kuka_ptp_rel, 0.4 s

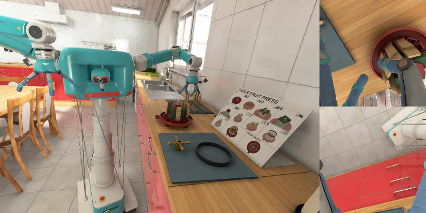R joints 105 74 -88 122 111 -82 -31, 372 -240 246, 1 0 -100, -13 99 0, 126, tips 0 -95 108, 95 0 109, 0 95 109, -93 0 110. L joints 58 110 -66 108 -71 76 14, 340 529 182, 1 -5 -100, 100 3 1, 27, tips 0 20 123, 94 0 111, 0 -20 123, -92 0 112. Torso joints 532. Base. Camera 1104 -155 416, -81 48 -32, 49 87 8

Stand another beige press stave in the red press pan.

R: PTP_REL {A1 -0.05, A2 -0.04, A3 -0.04, A4 0.03, A5 -0.08, A6 0.07, A7 0.05}
L: PTP_REL {A1 -4.24, A2 9.83, A3 -7.61, A4 -6.09, A5 2.60, A6 -5.55, A7 4.19}
L: GRIP(27.2)
L: SET_ring({ring_x -1.3, ring_y 0.0, ring_z -0.5})
